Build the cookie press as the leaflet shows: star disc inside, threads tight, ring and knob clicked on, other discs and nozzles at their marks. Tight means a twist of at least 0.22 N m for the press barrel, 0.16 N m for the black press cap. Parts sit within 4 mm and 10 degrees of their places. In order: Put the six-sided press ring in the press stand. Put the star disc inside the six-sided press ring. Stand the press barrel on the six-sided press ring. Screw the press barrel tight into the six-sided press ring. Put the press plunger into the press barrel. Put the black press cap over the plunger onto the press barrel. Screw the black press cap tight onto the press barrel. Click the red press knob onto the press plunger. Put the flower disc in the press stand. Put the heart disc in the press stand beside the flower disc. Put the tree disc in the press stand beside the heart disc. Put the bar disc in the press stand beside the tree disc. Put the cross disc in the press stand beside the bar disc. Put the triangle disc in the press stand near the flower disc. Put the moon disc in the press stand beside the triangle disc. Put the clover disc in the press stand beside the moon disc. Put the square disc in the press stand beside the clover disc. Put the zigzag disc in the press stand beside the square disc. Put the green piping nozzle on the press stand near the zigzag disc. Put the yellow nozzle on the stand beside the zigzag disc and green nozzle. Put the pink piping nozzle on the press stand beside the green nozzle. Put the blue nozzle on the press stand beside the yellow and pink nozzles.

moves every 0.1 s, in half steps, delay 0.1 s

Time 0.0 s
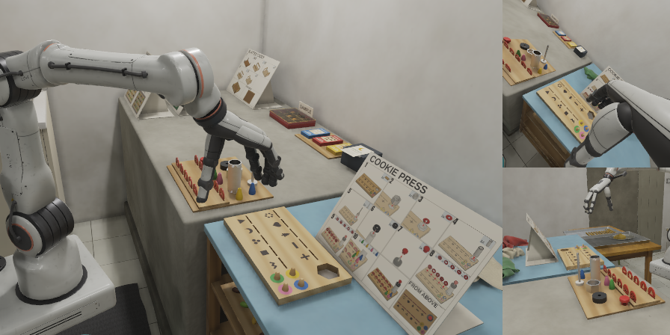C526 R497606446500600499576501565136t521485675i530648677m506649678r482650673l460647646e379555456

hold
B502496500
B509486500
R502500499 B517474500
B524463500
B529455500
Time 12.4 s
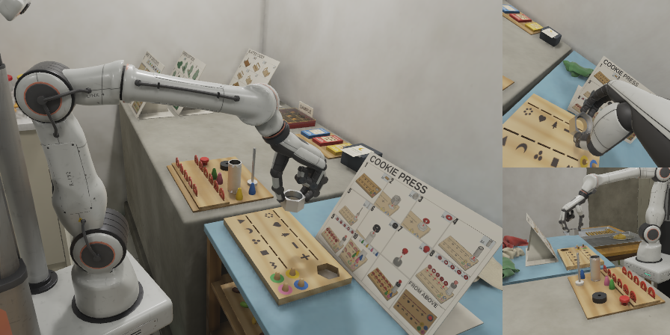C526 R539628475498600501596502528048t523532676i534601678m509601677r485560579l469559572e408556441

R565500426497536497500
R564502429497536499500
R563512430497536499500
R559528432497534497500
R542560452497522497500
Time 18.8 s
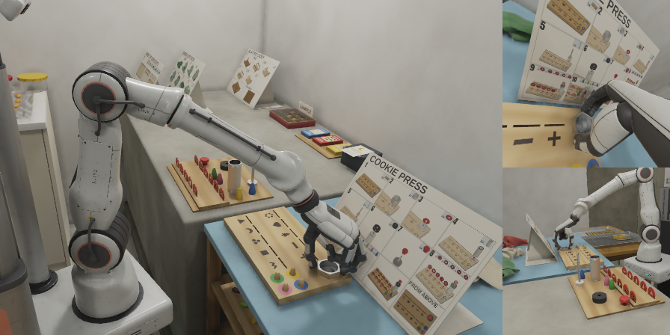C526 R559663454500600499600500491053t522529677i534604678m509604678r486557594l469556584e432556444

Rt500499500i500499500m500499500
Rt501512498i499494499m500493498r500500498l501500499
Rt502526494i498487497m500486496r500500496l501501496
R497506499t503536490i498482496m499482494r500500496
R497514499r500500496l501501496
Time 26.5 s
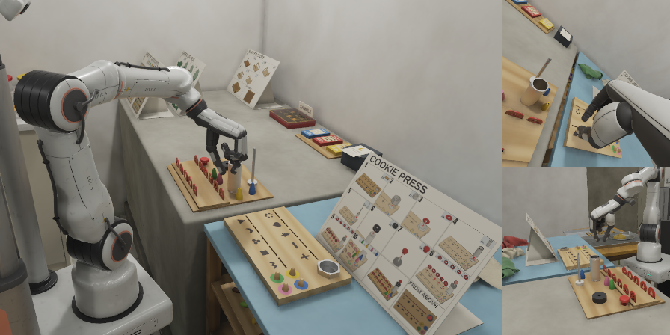C526 R489633526510598483598493518003t521548676i522583678m509562605r486557594l470556584e416556430

R468502578497492499500i500502500
R469500578497492499500
R468502578497492499500
R469506578497494499500
R469512578498494501500
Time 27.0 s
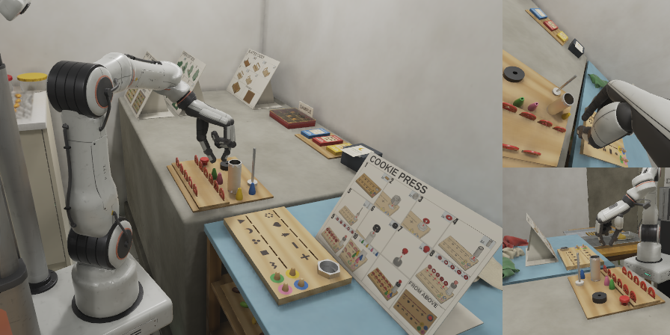C526 R480634548514597480597491524003t522549676i523584678m509562606r486557594l470556585e421555448

R471518577498494501500
R471524572499494498500
R472534570499494498500
R475540566499494498500
R476544564500494500500
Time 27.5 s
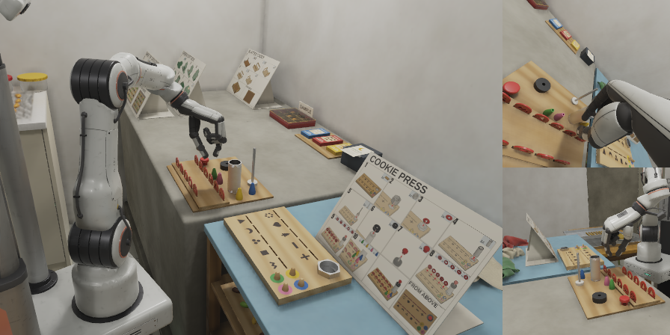C526 R472642568517596477595491529003t522549676i523584678m509562606r486557594l470556585e423558467

R475548562500494500500
R477548556
R481544550502496499500
R486534537502496499500
R493528519
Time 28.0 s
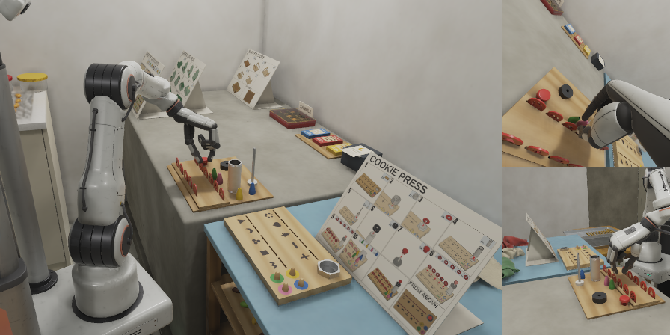C526 R467654583518595476594490533003t522549676i523584678m509562606r486557594l470556585e422564483

R498518505
R499508498
hold
R501498497500500500500
hold
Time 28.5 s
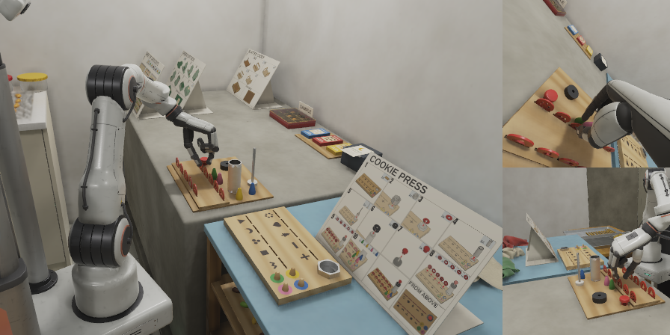C526 R466657584518596477594490533003t522549676i523584678m509562606r486557594l470556585e422565484

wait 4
R500496496
hold
hold
hold
R503516497t500503501i500497501
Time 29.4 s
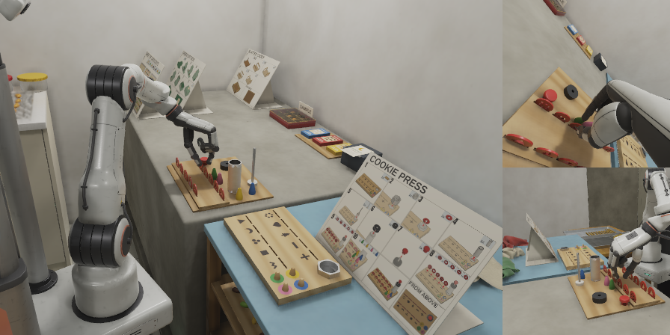C526 R466657584518596477594490533003t522549676i523584678m509562606r486557594l470556585e422565484

R505530496500498500500
R505530496t500504500i500495500
R501516497t500506500i501493500
hold
R499500498t500505500i501494500
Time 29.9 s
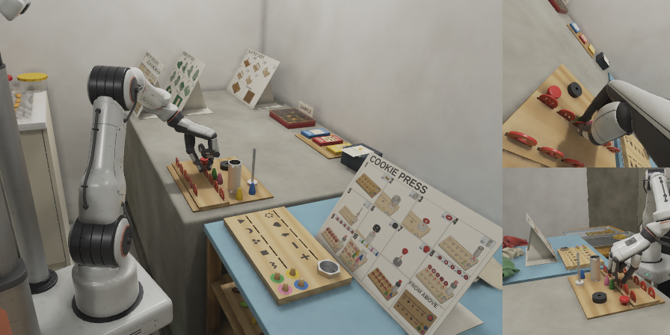C526 R467663584518596477594490534000t522554677i523578679m509562606r486557594l470556585e422565485

Rt500501499i500497499
Rt500505498i501493498m500500498r500500499l500500499
Rt501509497i502490497m500499495r500500496l501500496
R501494497t501511496i502490496
R501484497m500500495r500500496l501501496
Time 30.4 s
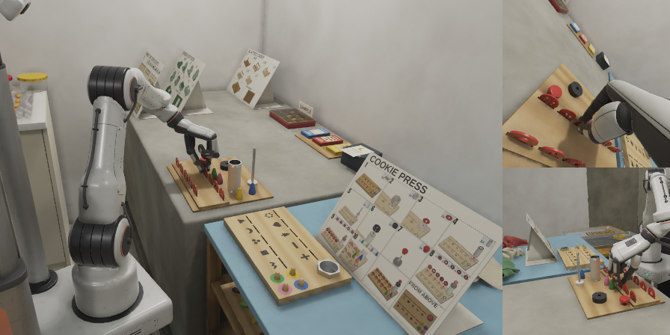C526 R467663584518596477594490534000t522555677i524575679m509562602r486557591l470556582e422565485

R501472497t501511496i501490496m500500495r500500496l501501496
R499464498r500500496
R499466498t501510498m500500496r500501496l500501497
R499478498i502489497m500500496r500501496l500501497
R501492497
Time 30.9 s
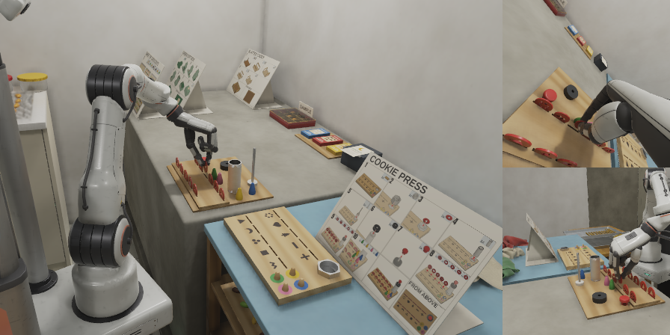C526 R467655584518596477594490534000t522556676i523576678m509562595r486557585l470557577e422564483

Rt501510497i502488496m500500496r499501496l500501497
hold
Rm500501497r499502498l500501498
hold
R500496496m500502498r500502499l500501499
R504482489501500502500
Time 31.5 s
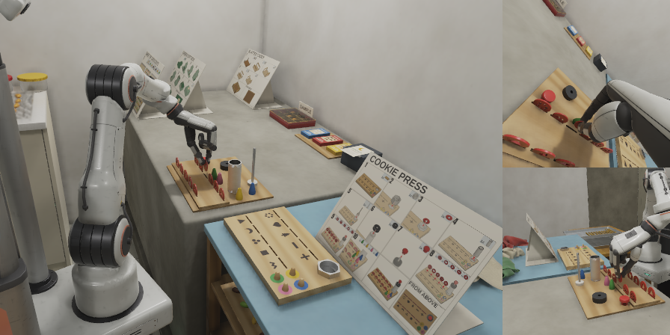C526 R467655584518596477594490534000t522556677i523575679m509563590r486559581l469559573e422564483

R510464478502502504500
R520448456502502505500
R529444434502504510500
R539448416504504514500
R542460408503506516500
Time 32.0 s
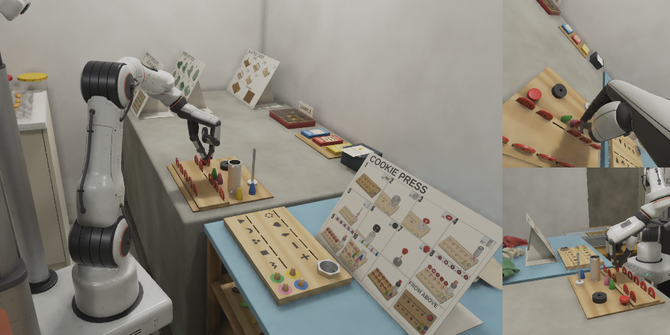C526 R472644573512597479595495532000t522556677i523575679m509564589r486560580l469560572e424558468

R545474401504506518500
R547486400505506520500
R549494399505508520500
R549498399504508518500
R551498400504508518500
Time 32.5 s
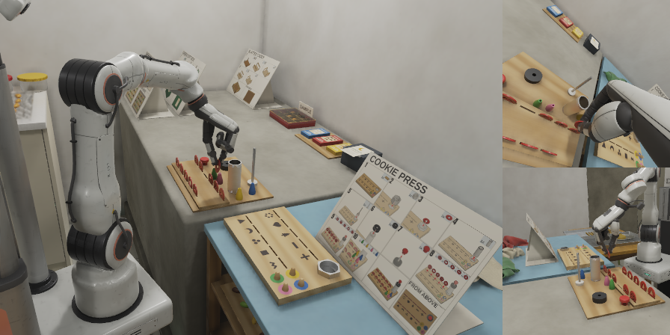C526 R484640547493598483596511526000t522556677i523575679m509564589r486560580l469560572e422555446

R554498401505508520500
R556498402505508520500
R558498406506506517500
R562498408506506517500
R564500409506508517500
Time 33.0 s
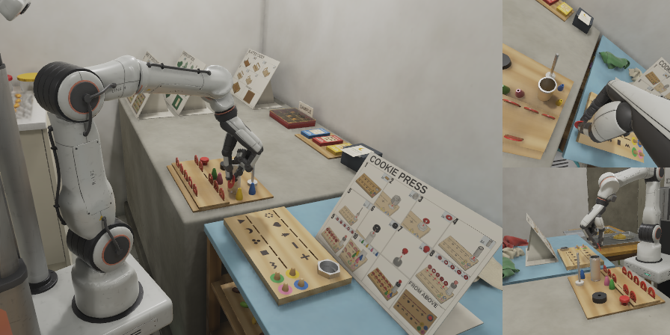C526 R498640520473596491593528522000t522556677i523575679m509564589r486560580l469560572e416555439

R568500412505508515500
R570500413503506516500
R573502414504506518500
R572502417506506517500
R574506416505506515500
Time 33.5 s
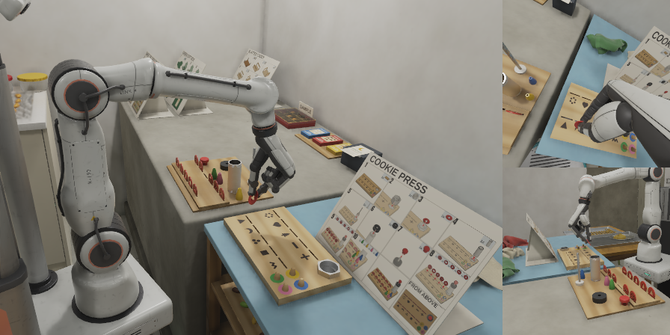C526 R516640497456590499588544518000t522556677i523575679m509564589r486560580l469560572e424555445

R571516419505506515500
R569532420505506515500
R563544425504506514500
R555552433502504510500
R549556443503504507500
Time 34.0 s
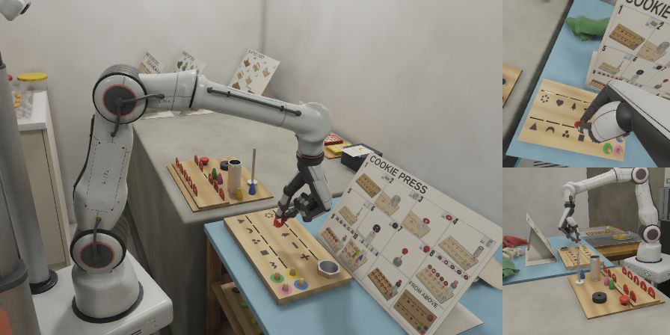C526 R534647476443582507581556516000t522556677i523575679m509564589r486560580l469560572e446559446

R532548464502502504500
R513540481501502502500
R502520495
hold
hold
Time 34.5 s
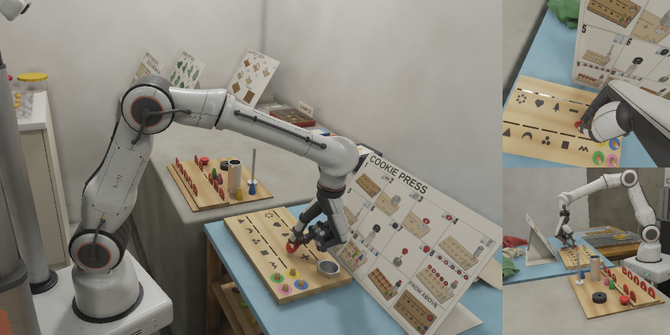C526 R540658469439579510579559516000t521556677i523575679m509564589r486560580l469560572e453561446

hold
hold
hold
hold
R496500502
hold
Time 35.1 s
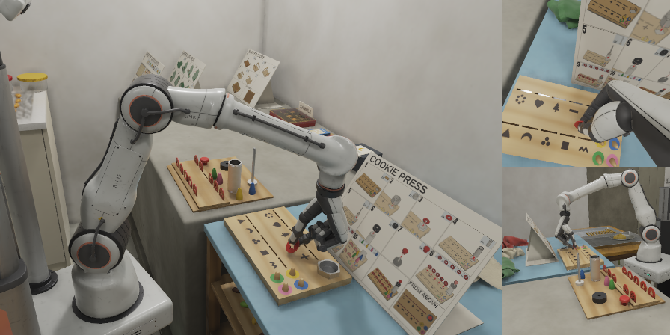C526 R540657469440579509580558515000t521556677i523575679m509564589r486560580l469560572e453561446

hold
hold
R500504504494494496500
R499512507489488496500
R498512505492490497500
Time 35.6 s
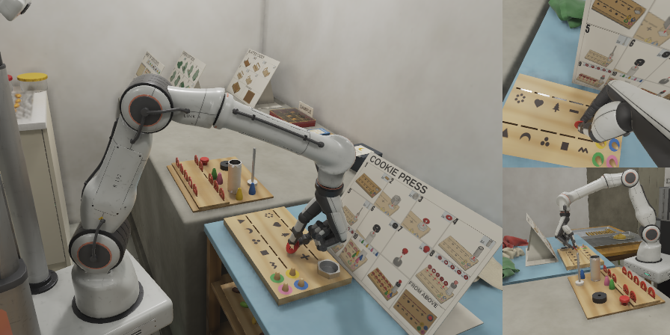C526 R540659470441581503580558517000t521556677i523575679m509564589r486560580l469560572e453561447

R498510501
R497504499
Rt502511496i502489496r499501499
hold
hold
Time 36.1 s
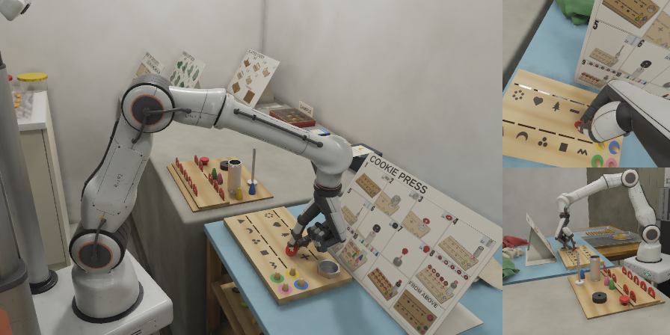C526 R540660470441581501580557517000t522557676i523575679m509564589r485561580l469560572e453561447

Rt501508498i501492498
Rt500503499i500497499
Rt500499500i500500499
Rt500499500i500501500
Rt500498500i500502500
